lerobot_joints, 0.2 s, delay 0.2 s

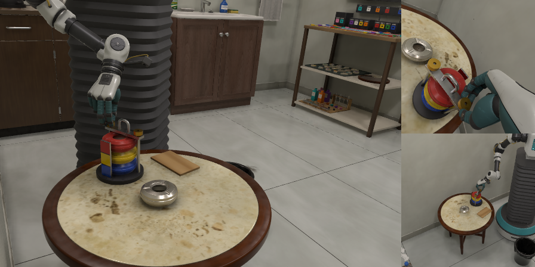R joints -40 29 101 -16 -68 114, 138 -474 656, 1 0 -100, 4 -100 0, 18, tips 14 29 124, 25 62 125, 6 63 124, -9 40 60, -21 40 54. Torso joints 346. Base. Camera 582 -1372 1030, -17 91 -38, 98 21 6
{"j1.pos": -39.6, "j2.pos": 28.5, "j3.pos": 101.5, "j4.pos": -15.8, "j5.pos": -67.5, "j6.pos": 113.6, "grip.pos": 19, "thumb_x.pos": 13.7, "thumb_y.pos": 29.3, "thumb_z.pos": 124.3, "index_x.pos": 24.6, "index_y.pos": 62.5, "index_z.pos": 125.2, "middle_x.pos": 6.2, "middle_y.pos": 62.6, "middle_z.pos": 124.4, "ring_x.pos": -9.5, "ring_y.pos": 40.4, "ring_z.pos": 60.1, "little_x.pos": -20.7, "little_y.pos": 39.8, "little_z.pos": 54.3, "t1.pos": 345.8, "forward.pos": 0.0, "left.pos": 0.0, "turn_left.pos": 0.0}

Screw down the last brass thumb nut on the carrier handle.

{"j1.pos": -24.1, "j2.pos": 27.7, "j3.pos": 96.7, "j4.pos": 3.0, "j5.pos": -98.8, "j6.pos": 142.3, "grip.pos": 3, "thumb_x.pos": 16.7, "thumb_y.pos": 46.3, "thumb_z.pos": 119.3, "index_x.pos": 22.8, "index_y.pos": 54.8, "index_z.pos": 122.7, "middle_x.pos": 5.9, "middle_y.pos": 57.3, "middle_z.pos": 122.3, "ring_x.pos": -9.5, "ring_y.pos": 41.4, "ring_z.pos": 57.1, "little_x.pos": -20.6, "little_y.pos": 39.6, "little_z.pos": 53.2, "t1.pos": 345.8, "forward.pos": 0.1, "left.pos": -0.1, "turn_left.pos": 0.0}
